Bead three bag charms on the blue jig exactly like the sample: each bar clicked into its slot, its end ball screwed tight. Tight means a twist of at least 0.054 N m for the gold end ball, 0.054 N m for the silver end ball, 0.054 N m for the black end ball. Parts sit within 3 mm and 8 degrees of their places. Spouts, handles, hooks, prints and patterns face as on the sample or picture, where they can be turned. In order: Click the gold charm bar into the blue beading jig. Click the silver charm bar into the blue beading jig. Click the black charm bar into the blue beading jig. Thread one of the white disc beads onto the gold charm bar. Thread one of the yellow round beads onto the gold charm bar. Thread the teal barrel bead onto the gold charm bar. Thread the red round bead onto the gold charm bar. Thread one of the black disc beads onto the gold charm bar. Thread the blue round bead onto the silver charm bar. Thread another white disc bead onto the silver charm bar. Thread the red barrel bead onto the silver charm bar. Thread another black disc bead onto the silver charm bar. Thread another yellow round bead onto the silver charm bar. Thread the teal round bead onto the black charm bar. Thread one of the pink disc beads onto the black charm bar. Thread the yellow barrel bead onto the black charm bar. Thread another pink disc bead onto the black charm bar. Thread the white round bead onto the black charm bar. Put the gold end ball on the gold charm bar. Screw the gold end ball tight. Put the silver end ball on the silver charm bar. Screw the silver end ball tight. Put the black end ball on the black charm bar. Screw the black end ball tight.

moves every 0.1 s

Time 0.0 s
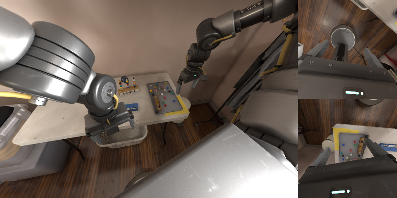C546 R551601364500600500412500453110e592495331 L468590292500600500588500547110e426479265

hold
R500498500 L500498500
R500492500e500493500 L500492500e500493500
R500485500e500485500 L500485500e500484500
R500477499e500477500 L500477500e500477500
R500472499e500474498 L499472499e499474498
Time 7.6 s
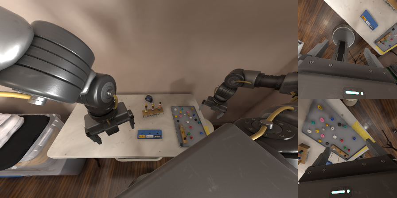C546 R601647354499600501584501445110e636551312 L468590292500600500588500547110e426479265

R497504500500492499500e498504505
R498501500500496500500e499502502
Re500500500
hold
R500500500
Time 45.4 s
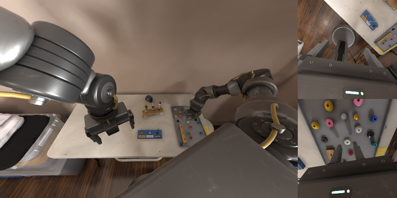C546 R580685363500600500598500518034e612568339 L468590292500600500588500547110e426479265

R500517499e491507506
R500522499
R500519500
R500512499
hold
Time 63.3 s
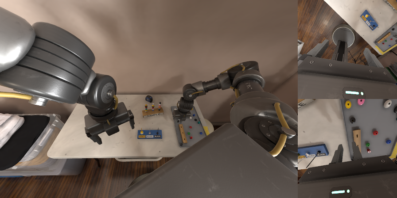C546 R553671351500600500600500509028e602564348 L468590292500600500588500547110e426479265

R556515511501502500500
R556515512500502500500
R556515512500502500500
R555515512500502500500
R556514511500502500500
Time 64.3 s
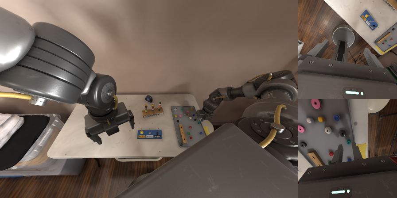C546 R603685361500600500600500503028e622565330 L468590292500600500588500547110e426479265

R505501501
hold
hold
hold
R499507500
R499514500
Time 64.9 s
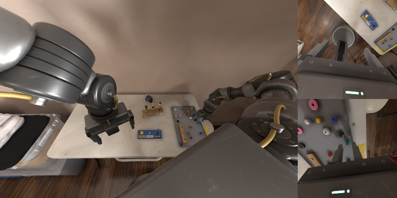C546 R603685361500600500600500502028e622565330 L468590292500600500588500547110e426479265

R500517499
R500514500
R497508500
R494502500
R492499500
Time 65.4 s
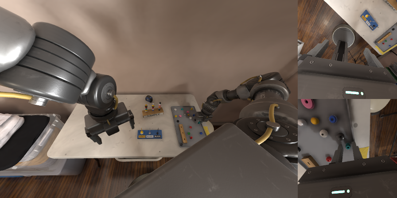C546 R603691361500600500600500502028e619569333 L468590292500600500588500547110e426479265

R492499500
R493500499
R494500500
R499501500
R504501500
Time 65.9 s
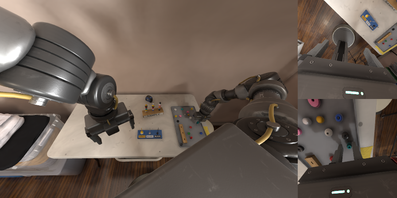C546 R600691361500600500600500502028e618569333 L468590292500600500588500547110e426479265

R505504499
R503507499
R500506500
R500503500
hold
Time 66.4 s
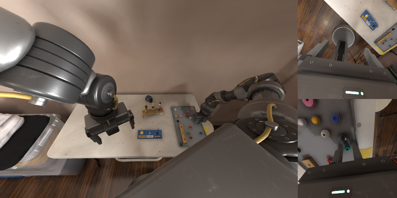C546 R601693361500600500600500502028e618570334 L468590292500600500588500547110e426479265

R500500499500500500472
hold
hold
hold
hold
hold
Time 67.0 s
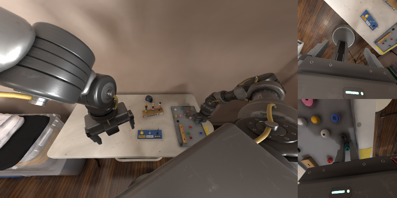C546 R601693361500600500600500502015e618570334 L468590292500600500588500547110e426479265

R500491500
R499482500
R495469500
R487462497
R472464494
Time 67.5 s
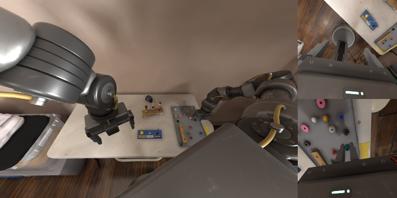C546 R598681360500600500600500502015e622565330 L468590292500600500588500547110e426479265

R457472490
R446481489
R443486488e481501520
R442488488e475500525
R442488487
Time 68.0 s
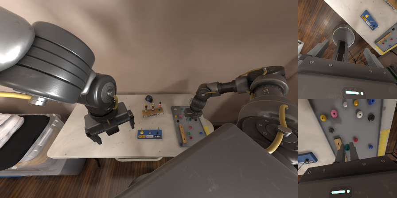C546 R575673355500600500600500502015e617563336 L468590292500600500588500547110e426479265

R441488487
R442489487
R441488487
R442488487
R442488488e450501527
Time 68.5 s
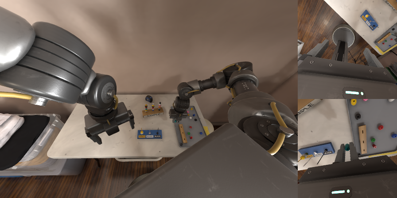C546 R543667348500600500600500502015e598566350 L468590292500600500588500547110e426479265

R442489487e444499526
R441489487
R441491487
R441493488
R441497487
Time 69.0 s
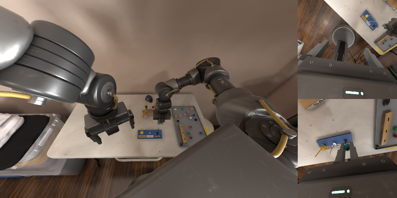C546 R515662342500600500600500502015e569566360 L468590292500600500588500547110e426479264

R440499487
R442501487e438504501
R446501488e444502498
R452501489e451503495
R465501492e465502495
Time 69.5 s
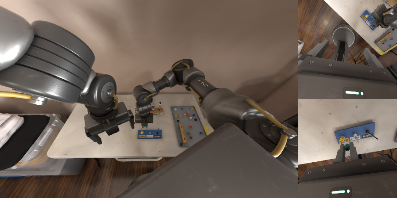C546 R490663337501600500600499502015e540568360 L468590292500600500588500547110e426479265

R478500495
R490500498
L501500500
hold
hold
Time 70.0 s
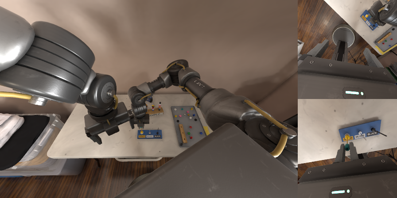C546 R484663336500600500600500502015e533568359 L468590292500600500588500547110e426479265

hold
R500503500
R500506500
R500507500
R500508499
R500512499
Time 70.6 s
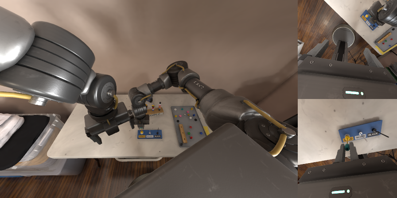C546 R484665336500600500600500502015e533570359 L468590292500600500588500547110e426479265

R500517500
R500524500
R501529500
R500526500
R500518500
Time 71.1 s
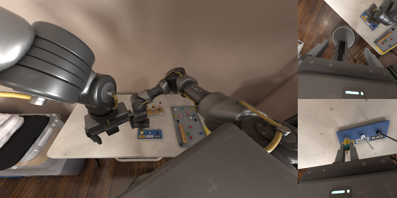C546 R484677336500600500600500502015e533578357 L468590292500600500588500547110e426479265

R500509500
hold
hold
hold
R500500500500500500512
hold
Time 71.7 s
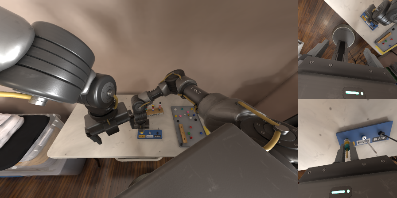C546 R484679336500600500600500502015e533580356 L468590292500600500588500547110e426479265

hold
hold
R500495499
R500488499
R499476500
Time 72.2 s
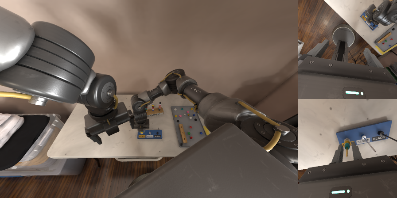C546 R484677336500600500600500502027e533579357 L468590292500600500588500547110e426479265

R500464500
R503456501e504468508
R511456501e508459509
R523466503e518461509
R537480505e534475508
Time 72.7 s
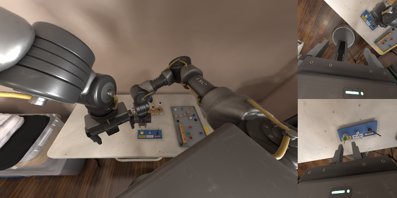C546 R488659336500600500600500502027e537563361 L468590292500600500588500547110e426479265

R548496507e545493505
R554506509e555501503
R556511509500500500505e557505499
R556513508e559505496
R555513507
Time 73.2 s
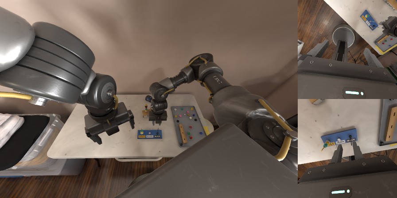C546 R514660340500600500600500502032e562562361 L468590292500600500588500547110e426479265

R554515507
R554516508
R555519509
R554519509
R554520508
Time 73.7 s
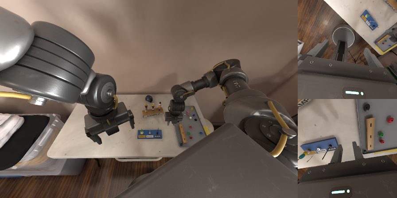C546 R540669344500600500600500502032e590565353 L468590292500600500588500547110e426479265

R553520507e546500476
R553520507
R553519508
R554519508
R551518508
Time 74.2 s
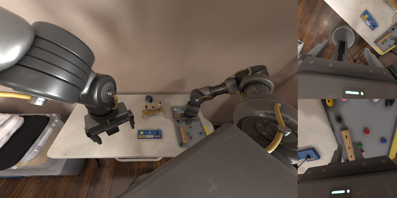C546 R564678348500600500600500502032e611566341 L468590292500600500588500547110e426479265

R547517507
R536513506
R526509504
R514505502
hold
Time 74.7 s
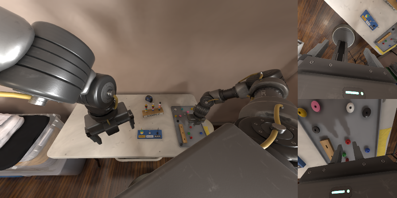C546 R583684351500600500600500502032e618566334 L468590292500600500588500547110e426479265

hold
hold
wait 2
R499509500
R499518500
R499522499
